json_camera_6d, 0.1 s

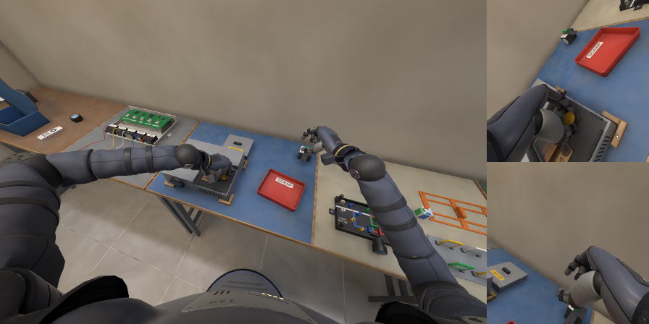R 223 -70 591, -38 9 92, 4 -99 12, 16, tips 15 25 125, 15 68 126, 6 44 75, -10 40 66, -22 39 59. L -80 63 666, 0 64 77, -75 50 -42, 16, tips 14 -31 124, 24 -62 125, 6 -63 125, -10 -43 56, -22 -42 51. Base. Head 4 50. Camera 632, 0 -64 -77
{"right": {"position": [0.223, -0.070, 0.591], "rotation": [-0.925, -0.077, -0.371, 0.036, -0.993, 0.115], "gripper": 0.016, "thumb": [0.015, 0.025, 0.125], "index": [0.015, 0.068, 0.126], "middle": [0.006, 0.044, 0.075], "ring": [-0.010, 0.040, 0.066], "little": [-0.022, 0.039, 0.059]}, "left": {"position": [-0.080, 0.063, 0.666], "rotation": [0.658, 0.580, -0.481, -0.753, 0.505, -0.422], "gripper": 0.016, "thumb": [0.014, -0.031, 0.124], "index": [0.024, -0.062, 0.125], "middle": [0.006, -0.063, 0.125], "ring": [-0.010, -0.043, 0.056], "little": [-0.022, -0.042, 0.051]}, "base": [0.000, 0.000, 0.000], "head": [0.073, 0.877]}

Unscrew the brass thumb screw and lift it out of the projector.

{"right": {"position": [0.223, -0.070, 0.591], "rotation": [-0.925, -0.077, -0.371, 0.036, -0.993, 0.115], "gripper": 0.016, "thumb": [0.015, 0.025, 0.125], "index": [0.016, 0.068, 0.126], "middle": [0.006, 0.044, 0.075], "ring": [-0.010, 0.040, 0.066], "little": [-0.021, 0.039, 0.059]}, "left": {"position": [-0.080, 0.063, 0.666], "rotation": [0.887, 0.356, -0.295, -0.463, 0.681, -0.568], "gripper": 0.002, "thumb": [0.017, -0.053, 0.116], "index": [0.022, -0.051, 0.122], "middle": [0.006, -0.054, 0.121], "ring": [-0.010, -0.043, 0.056], "little": [-0.021, -0.041, 0.052]}, "base": [0.000, 0.000, 0.000], "head": [0.073, 0.876]}
